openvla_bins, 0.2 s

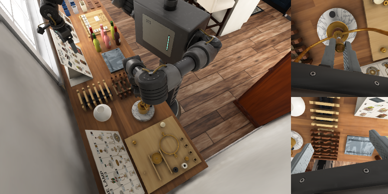R -428 -290 865, 0 49 87, -72 -60 34, 110. L -18 -9 969, 19 49 85, -4 87 -49, 17. Base. Camera 1079, 0 -49 -87

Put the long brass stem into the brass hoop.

128 128 128 128 128 128 255 128 129 129 129 129 129 1 128 128 128
